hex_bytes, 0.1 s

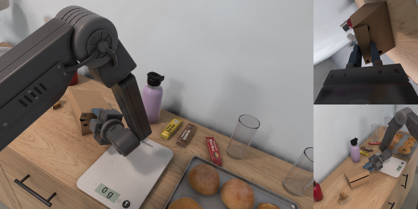R -139 495 555, -56 25 79, -16 90 -40, 26. Camera 1340, 6 61 79, 99 -10 0

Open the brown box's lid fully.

7EB7C77EE7FA7B4919C28
